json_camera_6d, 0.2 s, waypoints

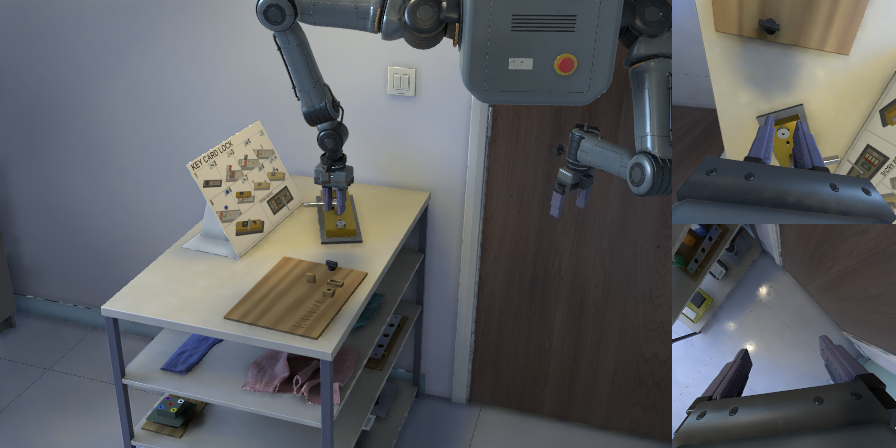R 639 -46 2248, -5 85 52, 82 -26 51, 94. L -3 -45 2206, 2 86 51, -91 -19 36, 28. Base. Camera 1040, -1 -90 -43
{"right": {"position": [0.639, -0.046, 2.248], "rotation": [-0.570, -0.452, 0.686, 0.820, -0.259, 0.510], "gripper": 0.094}, "left": {"position": [-0.003, -0.045, 2.206], "rotation": [-0.409, 0.473, -0.780, -0.912, -0.191, 0.363], "gripper": 0.028}, "base": [0.000, 0.000, 0.000]}

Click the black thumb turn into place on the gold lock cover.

{"right": {"position": [0.639, -0.046, 2.248], "rotation": [-0.570, -0.452, 0.686, 0.820, -0.259, 0.510], "gripper": 0.094}, "left": {"position": [-0.005, -0.040, 2.195], "rotation": [-0.544, 0.424, -0.724, -0.839, -0.299, 0.455], "gripper": 0.028}, "base": [0.000, 0.000, 0.000]}
